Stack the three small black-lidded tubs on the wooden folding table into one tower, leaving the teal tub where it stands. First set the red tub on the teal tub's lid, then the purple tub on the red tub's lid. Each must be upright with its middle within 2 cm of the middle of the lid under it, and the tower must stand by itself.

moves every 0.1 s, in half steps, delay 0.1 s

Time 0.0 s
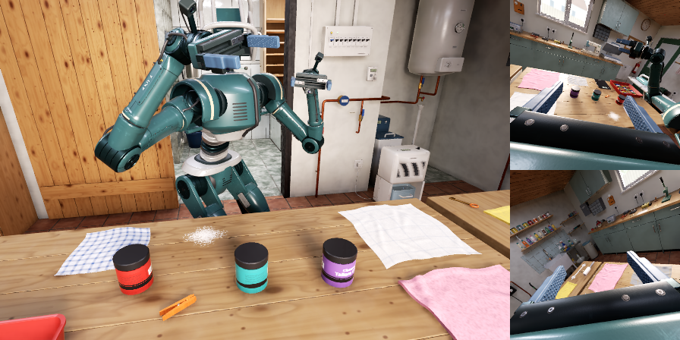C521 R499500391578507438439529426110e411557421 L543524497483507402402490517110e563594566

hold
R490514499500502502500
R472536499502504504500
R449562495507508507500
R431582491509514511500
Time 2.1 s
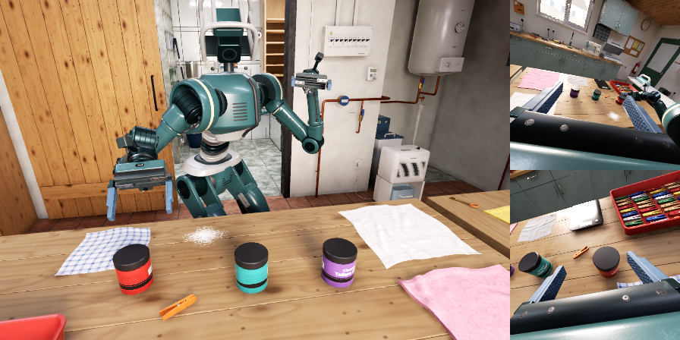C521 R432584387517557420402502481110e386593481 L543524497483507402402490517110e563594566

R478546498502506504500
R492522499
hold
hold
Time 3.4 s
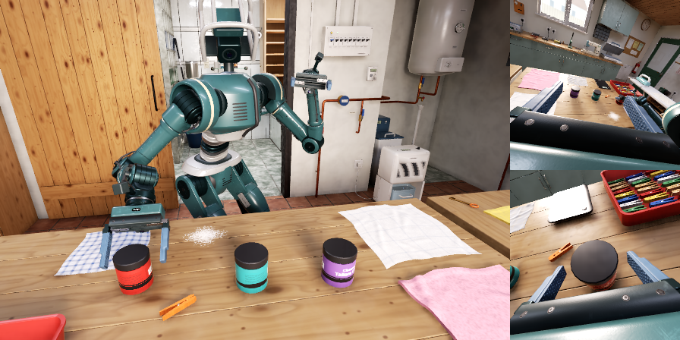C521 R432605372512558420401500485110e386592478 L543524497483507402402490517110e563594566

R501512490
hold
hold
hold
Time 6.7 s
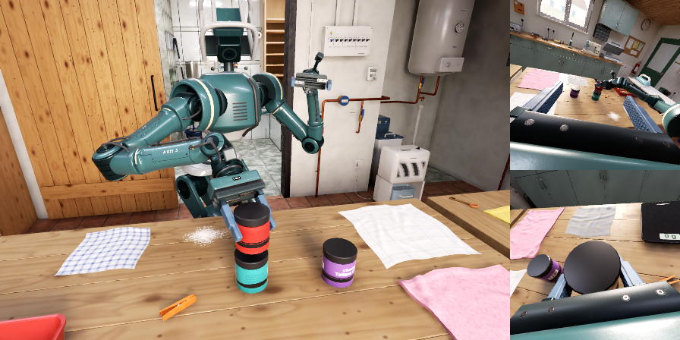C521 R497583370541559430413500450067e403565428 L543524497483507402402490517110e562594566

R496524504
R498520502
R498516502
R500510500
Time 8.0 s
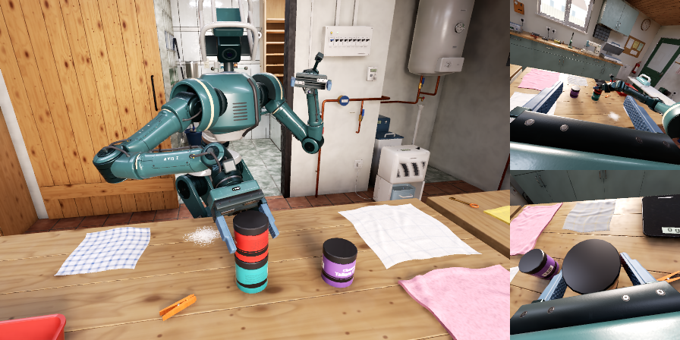C521 R496589371540559430413500450092e402568430 L543524497483507402402490517110e562594566

hold
hold
hold
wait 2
R488484517
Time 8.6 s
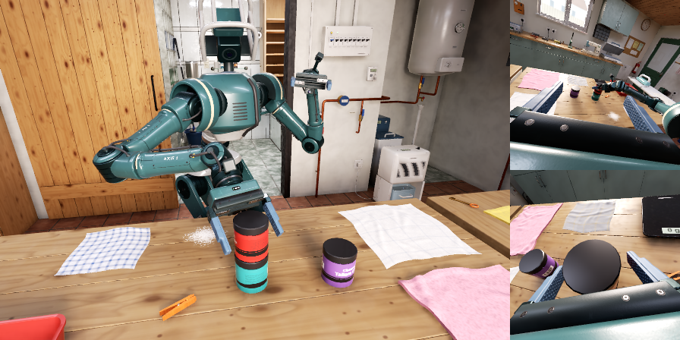C521 R496589371540559430413500450110e402568429 L543524497483507402402490517110e562594566

R476470539e473492515
R471468569e467512528
R475480589500502500500
R500492597
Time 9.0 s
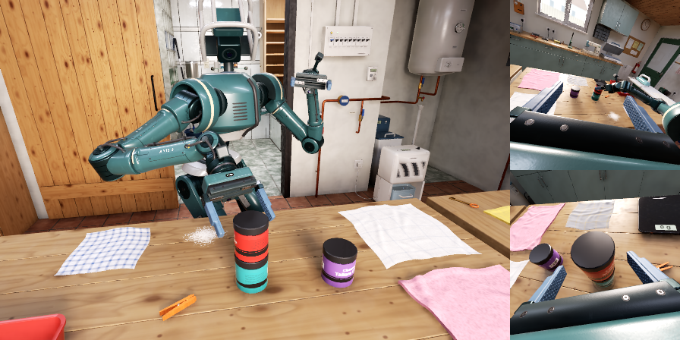C521 R492584381541559430413500450110e398567432 L543524497482507402402490517110e562594566

R532500593498498498500
R558508573498494498500e543492465
R571512547500492500500e565528469
R583512526500486500500e581560484
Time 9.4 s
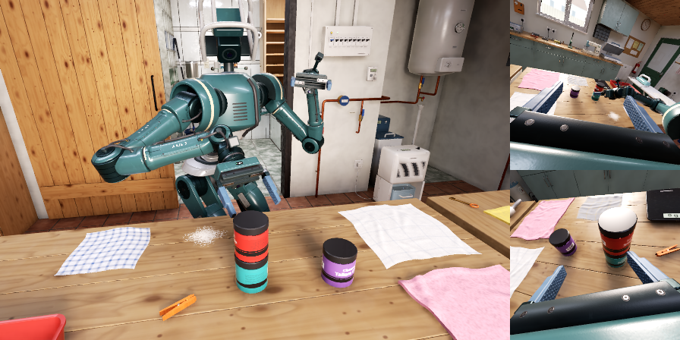C521 R499585398542557430414500449110e401568431 L543524497483507402402490517110e563594566

R599518508500480498500
R605524485500476498500
R601528464498476498500
R582530455498478498500
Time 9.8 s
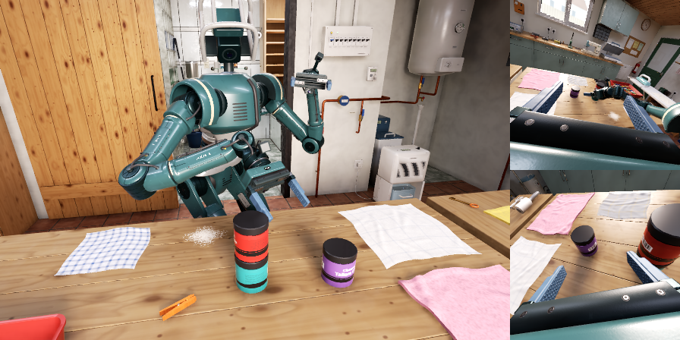C521 R519588397551557436422500437110e418579428 L543524497483507402402490517110e563594566

R560528458500484500500
R535520468500490500500
R516512484
Re501508506
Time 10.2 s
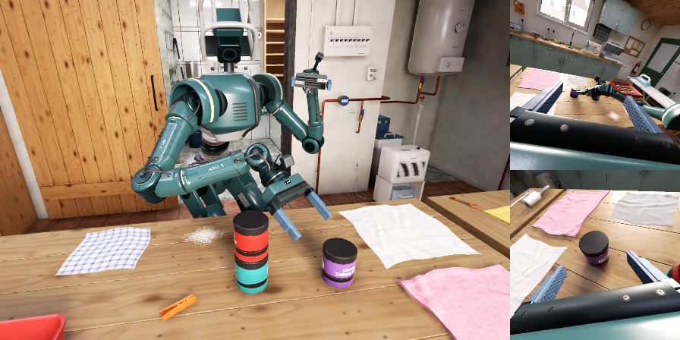C521 R530593390557557441429499430110e426582427 L543524497483507402402490517110e563594566

hold
hold
hold
R513514485
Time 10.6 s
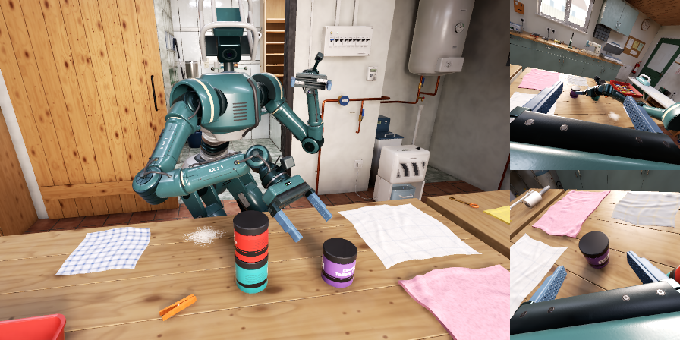C521 R530593390558556441429500430110e426583428 L543524497483507402402490517110e562594566

R529528471
R544544457
R549548453
R546546455
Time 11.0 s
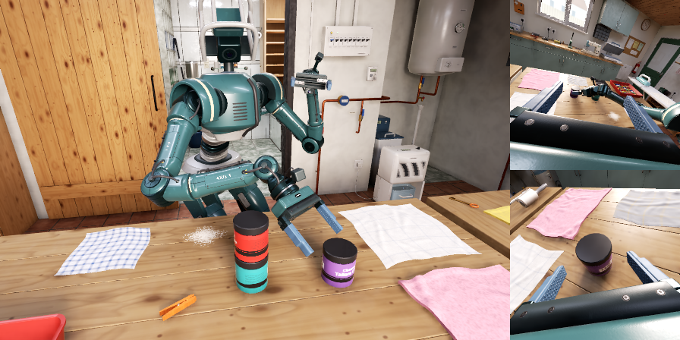C521 R537600383558557441429500430110e432585428 L543524497483507402402490517110e562594566

R540540460
R529530469
R520522480
R511510489
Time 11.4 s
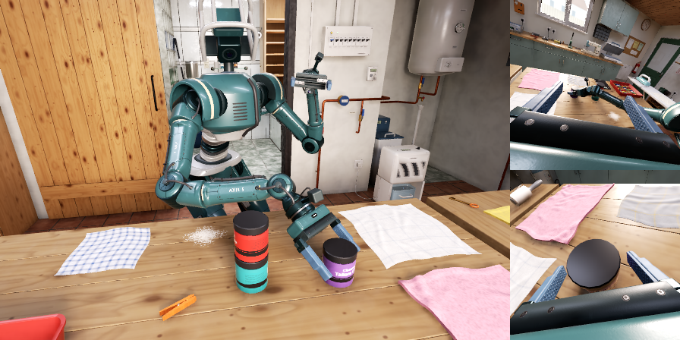C521 R545607375558556441428500430110e441587429 L543524497483507402402490517110e562594566

R504504496
hold
hold
R500500500500500500460
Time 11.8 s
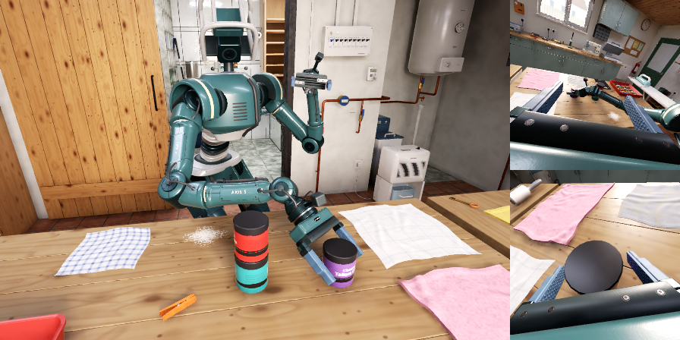C521 R545608374558556441429500430110e442587429 L543524497483507402402490517110e562594566

R500500500500500500460
R500500500500500500460
R500500500500500500460
R500500500500500500460
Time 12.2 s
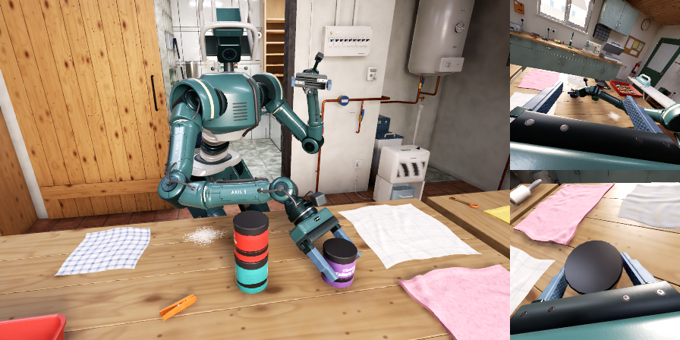C521 R545608374558556441429500430084e442587429 L543524497483507402402490517110e562594566

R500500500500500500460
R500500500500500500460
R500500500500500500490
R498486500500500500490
